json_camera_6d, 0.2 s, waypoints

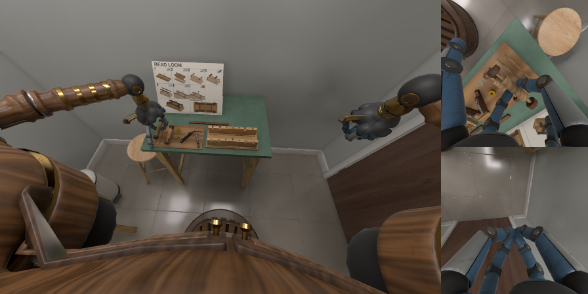R 568 -61 640, 19 28 94, 71 -70 7, 5, tips 0 -13 178, 11 0 179, 0 12 178, -12 0 178. L -351 -107 834, 0 50 87, -100 -4 2, 17, tips 0 19 178, 128 0 170, 0 -18 178, -129 0 170. Base. Camera 732, 0 -52 -85
{"right": {"position": [0.568, -0.061, 0.640], "rotation": [-0.683, -0.650, 0.332, 0.706, -0.705, 0.073], "gripper": 0.005, "thumb": [0.000, -0.013, 0.178], "index": [0.011, 0.000, 0.179], "middle": [0.000, 0.012, 0.178], "ring": [-0.012, 0.000, 0.178]}, "left": {"position": [-0.351, -0.107, 0.834], "rotation": [-0.049, 0.867, -0.496, -0.999, -0.043, 0.023], "gripper": 0.017, "thumb": [0.000, 0.019, 0.178], "index": [0.128, 0.000, 0.170], "middle": [0.000, -0.018, 0.178], "ring": [-0.129, 0.000, 0.170]}, "base": [0.000, 0.000, 0.000]}

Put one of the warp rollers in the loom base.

{"right": {"position": [0.568, -0.061, 0.641], "rotation": [-0.683, -0.651, 0.331, 0.706, -0.704, 0.074], "gripper": 0.000, "thumb": [0.000, -0.011, 0.177], "index": [0.007, 0.000, 0.176], "middle": [0.000, 0.008, 0.176], "ring": [-0.009, 0.000, 0.176]}, "left": {"position": [-0.306, -0.123, 0.803], "rotation": [-0.050, 0.903, -0.427, -0.999, -0.049, 0.012], "gripper": 0.002, "thumb": [0.000, 0.012, 0.175], "index": [0.119, 0.000, 0.175], "middle": [0.000, -0.009, 0.173], "ring": [-0.121, 0.000, 0.175]}, "base": [0.000, 0.000, 0.000]}
